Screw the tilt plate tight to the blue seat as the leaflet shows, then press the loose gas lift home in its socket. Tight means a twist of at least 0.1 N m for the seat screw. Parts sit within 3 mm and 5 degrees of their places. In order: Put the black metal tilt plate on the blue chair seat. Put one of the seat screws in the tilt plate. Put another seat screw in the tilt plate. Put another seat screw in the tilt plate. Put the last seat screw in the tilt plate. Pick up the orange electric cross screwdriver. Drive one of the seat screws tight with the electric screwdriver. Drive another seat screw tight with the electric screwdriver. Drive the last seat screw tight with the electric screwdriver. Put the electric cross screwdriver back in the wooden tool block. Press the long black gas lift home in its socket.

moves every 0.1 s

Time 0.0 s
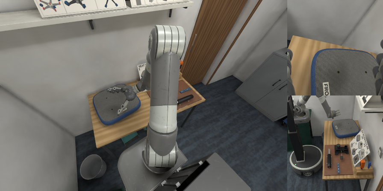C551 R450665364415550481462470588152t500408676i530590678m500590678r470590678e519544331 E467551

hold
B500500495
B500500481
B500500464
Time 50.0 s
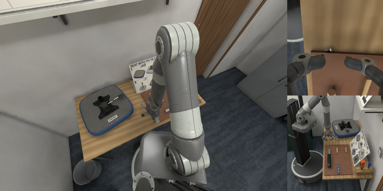C558 R521718331498600503455496589030t500472658i530625657m500526660r470624657e525549318 E505557

R517521494
R510516497
R504510499
R501506500
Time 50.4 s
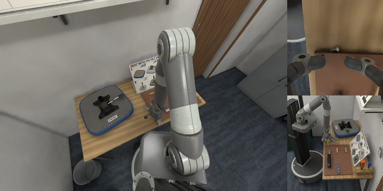C558 R525724330498600503456496590030t500472658i530625657m500526660r470624657e527556326 E505557

hold
hold
hold
R498501503
R496503507
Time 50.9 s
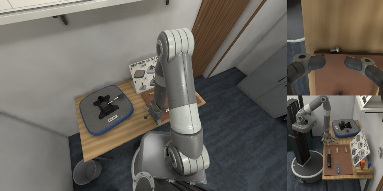C558 R524725330498600504456496590030t500472658i530625657m500526660r470624657e526557326 E505557

R495505510
R494507512
R493507514
R493507513
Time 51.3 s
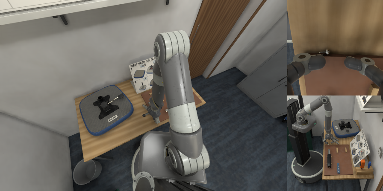C558 R522727335498600503456496590030t500472658i530625657m500526660r470624657e525560328 E505557

R495507509
R498507504
R499506501
R500505501
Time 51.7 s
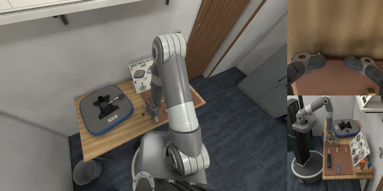C558 R520731338498600503456496590030t500472658i530625657m500526660r470624657e523563330 E505557

R500503500
R500502500
hold
hold
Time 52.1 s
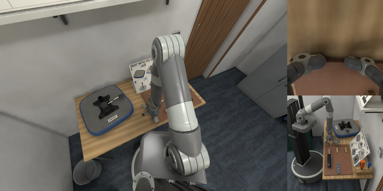C558 R520732338498600503456496590030t500472658i530625657m500526660r470624657e523564331 E505557

hold
hold
R500501500
hold
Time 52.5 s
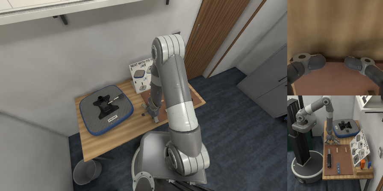C558 R520732338498600503456496590030t500472658i530625657m500526660r470624657e523564331 E505557

R500501500
hold
hold
R500501499
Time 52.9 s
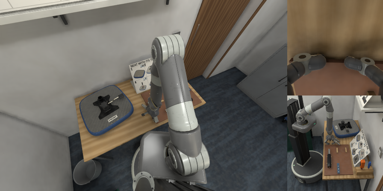C558 R520732338498600503456496590030t500473658i530625657m500526660r470624657e523564331 E505557

R499501498
R497501497t500499500
R497501497
R497500498
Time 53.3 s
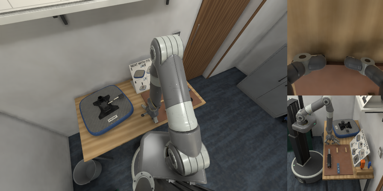C558 R519732337498600503456496590029t500473657i530625657m500526660r470624657e522564331 E505557

R497500498
R497500498
R497500498
R497500498
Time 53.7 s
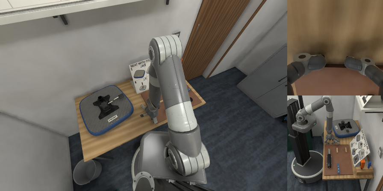C558 R518732336498600503456496590030t500472657i530625657m500526660r470624657e520564331 E505557

R497499498
R498498498
R500497500
R499495503
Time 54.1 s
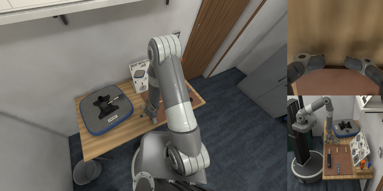C558 R517731336498600504456496590030t500472658i530625657m500526660r470624657e520564330 E505557

R498492506
R496491507
R497493506
R498496504
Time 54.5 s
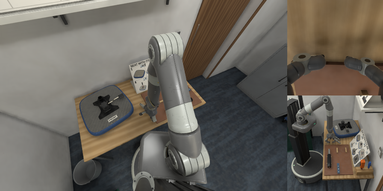C558 R516728338498600503456496590030t500472658i530625657m500526660r470624657e520560328 E505557

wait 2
R500500500
hold
R503500497
R506500493
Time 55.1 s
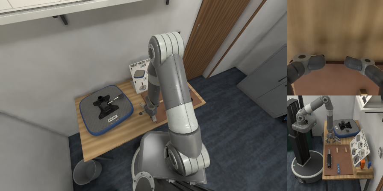C558 R516728338498600503456496590030t500472658i530625657m500526660r470624657e520560328 E505557

R509501488
R511501485
R511501484
R511501484
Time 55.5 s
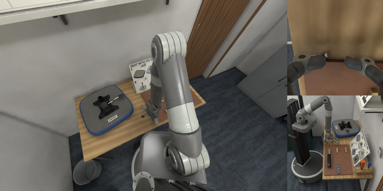C558 R520728332498600504456496590030t500472658i530625657m500526660r470624657e523560328 E505557

R510501487
R507501491
hold
R501500498
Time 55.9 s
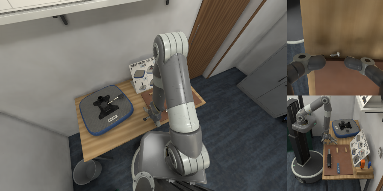C558 R523729328498600504456496590030t500472658i530625657m500526660r470624657e524561329 E505557

hold
hold
R500501501501500498500
R499502501503499496500t500502500i500498501m500496499r500498502
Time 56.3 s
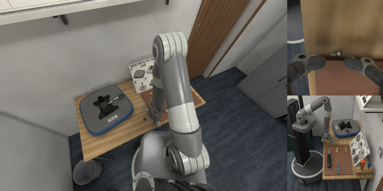C558 R523729328499600504456496590030t500472658i530625657m500526660r470624657e522561329 E505557

R499502500505498494500t500503500i500499500m500497500r500501500
R499503499506497493500t500502500i500499500m500497499r500499501
R499503500507497492500i500502499m500499500r500501499
R500504500506498492500i500500501m500497499r500499501
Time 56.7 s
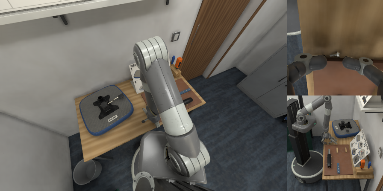C558 R523730328509599512452493588025t500474658i530624657m500523660r470623659e505564324 E505557

R500505500505498495500t500501500i500501500m500500501r500502498
R501506500503498497500r500503497
R502506500r500502498
R501506500m500501500r500503497
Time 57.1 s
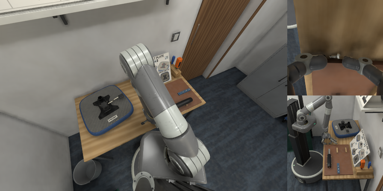C558 R524732329513598517450492586024t500475658i530624658m500522660r470622659e496568321 E505557

R500505500
R500503500
hold
hold
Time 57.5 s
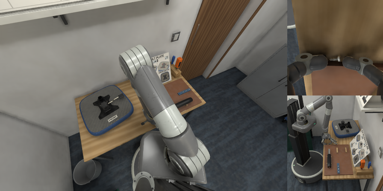C558 R524734329514598517450492586024t500475658i530624658m500523660r470622659e495569322 E505557

Rt500499501
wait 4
R501501500
Rt500504501m500496500r500503498
Rm500495500
Rt500505500m500495500
Rt500504500m500496500
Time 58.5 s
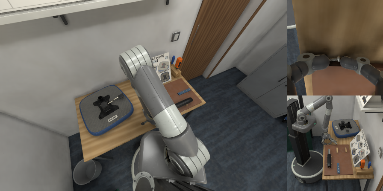C558 R524734328514598517450492586016t500478658i530624658m500518660r470624657e495570322 E505557

Rt500501499i500499500m500497499r500499501
Rt500502498i500496503m500496498r500493506
Ri500495505m500496498
Rt500502499i500496503r500492506
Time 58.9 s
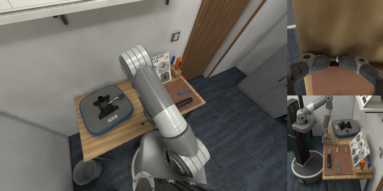C558 R524734328514598517450492586012t500480657i530617664m500515659r470619662e495570322 E505557

Ri500498501r500492506
Rt500502500i500496503r500492506
Ri500494504r500492505
Rt500502500i500494504m500498500r500494504
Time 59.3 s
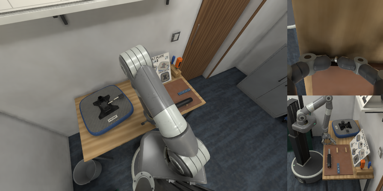C558 R524734329514598517450492586010t500481657i530612667m500514659r470610668e495570322 E505557

R500500500i500497502
R500500499500500500500i500498501r500498501
R497499499500502500500i500500499m500501500r500501499
R495498499499503501500i500502498r500504497
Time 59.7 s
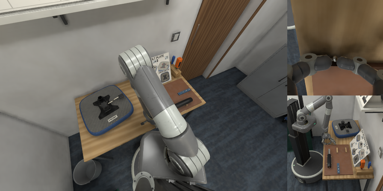C558 R523733328514598517452491587008t500482657i530609668m500513659r470609669e495569322 E505557

R492499499498505503500t500499501i500515489m500504501r500517488
R491499500498508505500i500515489
R490499500498509505500
R490500499498509505500
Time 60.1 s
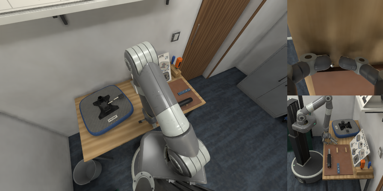C558 R518733328509599513463491593011t500481658i530623659m500516660r470623658e500567323 E505557

R490500499497509505500i500502498
R490499500497509505500
R490499500498509506500
R490500499498509505500i500503497
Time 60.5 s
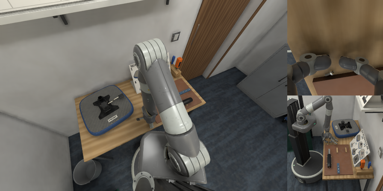C558 R514733328503600509477492597012t500481658i530623659m500516660r470623658e507566327 E505557

R490500500498508505500
R490500500498507504500
R491501499499504503500
R493502498
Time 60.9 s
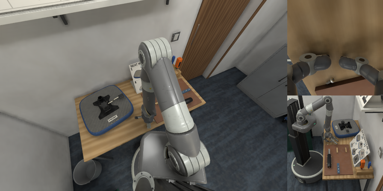C558 R510733327499600507486493599012t500481658i530622659m500516660r470623658e512566328 E505557

R496502499
R498502500t500496500m500504500
R500501500t500492500m500508500
hold
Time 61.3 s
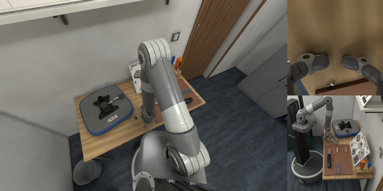C558 R509734327499600507486493599021t500477658i530622659m500521660r470623658e511566329 E505557

hold
hold
hold
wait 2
R500498500
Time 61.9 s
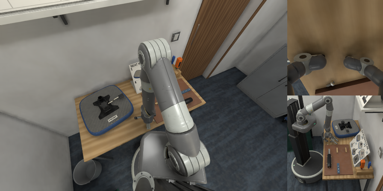C558 R509734327499600507486493599028t500473658i530622659m500524660r470623658e511566329 E505557

R500495500
R502493500500497500500
R504492500499493499500
R506493500499489499500
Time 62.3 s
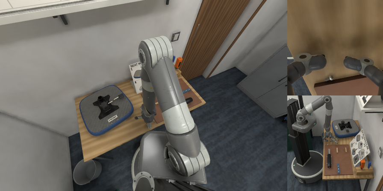C558 R510731327499600506478494597028t500473658i530622659m500524660r470623658e512563327 E505557

R507494501499486500500
R509495501499484500500
R510496502500482500500
R509497502500482499500
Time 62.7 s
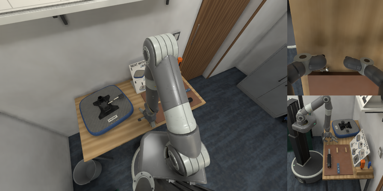C558 R514729328498600505454494589028t500473658i530622659m500524660r470623658e516561327 E505557

R509497502499482499500
R509497501499482500500
R510497501499482500500
R509497501499482499500
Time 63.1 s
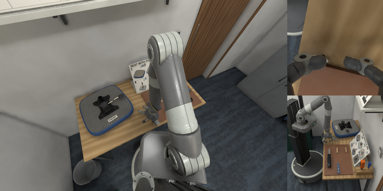C558 R518727328497600503431496572028t500473658i530622659m500524660r470623658e519560327 E505557

R507497501499482499500
R506498501499482499500
R506499501500482500500
R503499500500482500500
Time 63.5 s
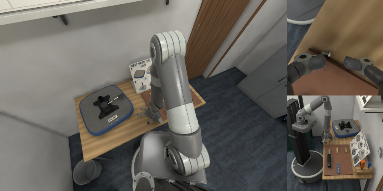C558 R520727328497600501413497549028t500473658i530622659m500524660r470623658e521559327 E505557

R502500500500482499500
R501501501500482499500
R501501500500482499500
R502500500500483500500
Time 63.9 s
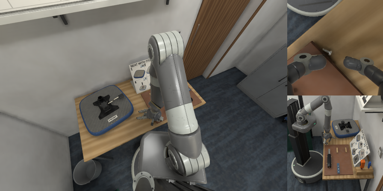C558 R521727328498600501403498523028t500473658i530622659m500524660r470623658e520559326 E505557

R501500500500483500500
R501501501500482499500
R501501500500482499500
R501501500500482500500
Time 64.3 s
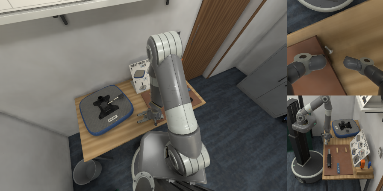C558 R522727329498600500400498495028t500473658i530622659m500524660r470623658e519559326 E505557

R502500500500482500500
R502500501501482499500
R501501500501482499500
R501501500500482499500
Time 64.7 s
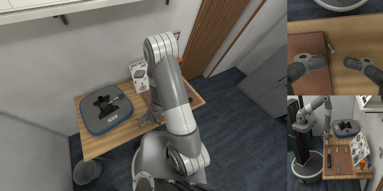C558 R522728329499600500406499467028t500473658i530622659m500524660r470623658e516560326 E505557

R502500500500482499500
R502500500500482500500
R501501500500482500500
R501501501500482499500
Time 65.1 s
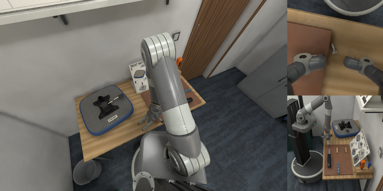C558 R523728329500600500419500442028t500473658i530622659m500524660r470623658e514560325 E505557

R501501500500482499500
R501500500500484500500
R501500500500487500500
R501500501500491499500
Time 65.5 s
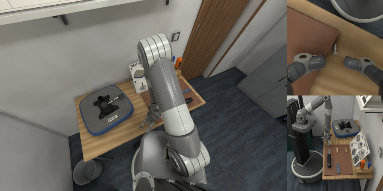C558 R523728329500600500434500425028t500473658i530622659m500524660r470623658e511561324 E505557

R500500500500495499500
R500500500500498500500
hold
hold
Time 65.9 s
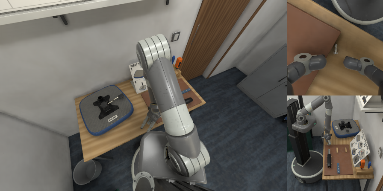C558 R523728329500600500437500423028t500473658i530622659m500524660r470623658e510561324 E505557

hold
R498502497500499500500
R497504495
R496506494501499500500
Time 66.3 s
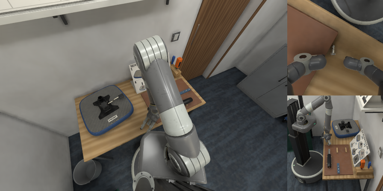C558 R522729328500600500437500422028t500473658i530622659m500524660r470623658e507562324 E505557

R496507495501498500500
R497506497500499500500
R499504499
R500503499
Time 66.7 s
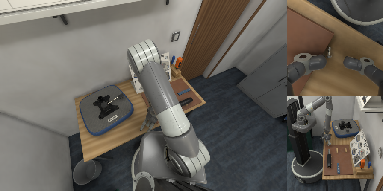C558 R521732326500600500438500421028t500473658i530622659m500524660r470623658e502566323 E505557

R498502498
R498501498500498500500
R499501498500496500500
R500502498500495500500
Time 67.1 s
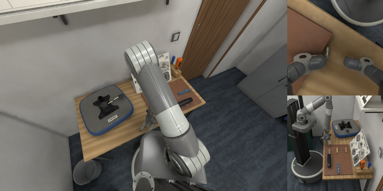C558 R521732326500600500442501419028t500473658i530622659m500524660r470623658e500566323 E505557

R500502497500494500500
R499502497500493500500
R499502497500493500500
R500502497500493500500
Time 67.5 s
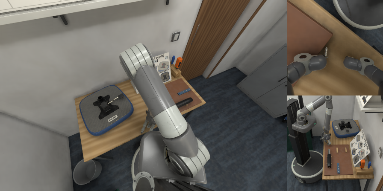C558 R521733325501600501450501413027t500474657i530622659m500524660r470623658e496568321 E505557

R500502497499493501500
R500502496499492500500
R500502496500491500500
R500502495500491500500t500499502
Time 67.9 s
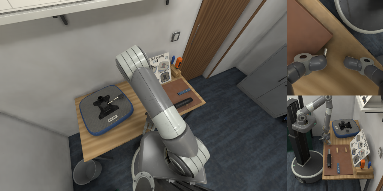C558 R520733323500600501462501408027t500474657i530622659m500524660r470623658e493569320 E505557

R500502495500491500500
R501502496500491500500
R500502496499491500500
R500503495499491500500t500498502
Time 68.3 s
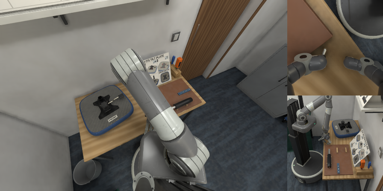C558 R520733322500600501475501403027t500474657i530622659m500524660r470623658e489570317 E505557

R501503495499491500500t500498503
R501503496499493500500
R500503497499495500500t500502502i500502498m500496500
Rt500504501m500495500
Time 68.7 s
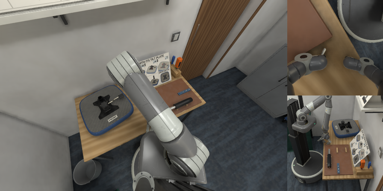C558 R520733320500600501485501401024t500475657i530622660m500523660r470623658e486571316 E505557

R501503499500499500500
Rt500502501i500503497m500496500
Rt500502501
hold
